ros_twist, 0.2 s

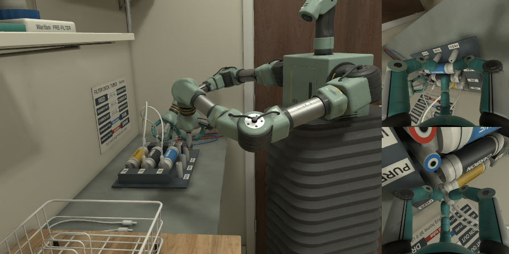R 579 -451 93, 63 25 -73, 66 32 68, 14, tips 0 -14 131, 13 8 131, -14 8 130. L 504 -104 174, -13 -41 -90, 28 86 -43, 32, tips 0 24 133, 21 -13 132, -21 -13 133. Base. Camera 777 1004 552, -23 -93 -27, -96 26 -6

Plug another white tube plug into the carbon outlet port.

right_twist: {linear: {x: 0.001, y: 0.000, z: -0.011}, angular: {x: 0.00, y: 0.00, z: 0.00}}
right_gripper: {position: 0.000}
right_thumb: {thumb_x: 0.000, thumb_y: 0.015, thumb_z: -0.014}
right_index: {index_x: 0.006, index_y: -0.010, index_z: 0.000}
right_middle: {middle_x: -0.003, middle_y: -0.010, middle_z: 0.002}
left_twist: {linear: {x: 0.000, y: 0.000, z: 0.000}, angular: {x: 0.00, y: 0.00, z: 0.00}}
left_gripper: {position: 0.032}
left_thumb: {thumb_x: 0.000, thumb_y: 0.000, thumb_z: 0.000}
left_index: {index_x: 0.000, index_y: 0.000, index_z: 0.000}
left_middle: {middle_x: 0.000, middle_y: 0.000, middle_z: 0.000}
cmd_vel: {linear: {x: 0.000, y: 0.000}, angular: {z: 0.00}}
